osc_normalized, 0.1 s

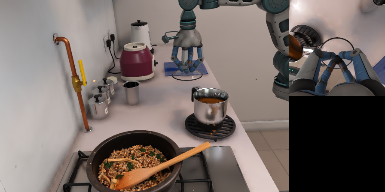R 558 -155 165, 1 0 -100, -33 -94 0, 17, tips 0 -18 156, 20 0 156, 0 18 157, -16 0 156. Camera 664 766 520, 8 -89 -45, -100 -4 -8

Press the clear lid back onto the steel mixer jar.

[-0.044, 0.131, 0.035, -0.001, -0.005, 0.031, 0.98, 0.000, 0.000, 0.000, 0.000, 0.000, 0.000, 0.000, 0.000, 0.000, 0.000, 0.000, 0.000]
